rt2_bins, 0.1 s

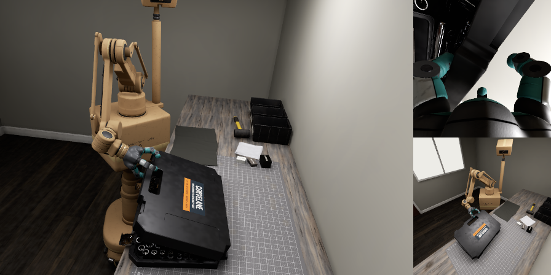R 565 -191 191, 54 68 -49, 30 39 87, 91, tips 0 -58 120, 48 28 119, -47 27 119. Camera 1457 -718 893, -65 60 -47, 64 76 8

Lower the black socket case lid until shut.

0 128 128 128 128 128 128 109 128 128 128 128 128 128 128 128 128
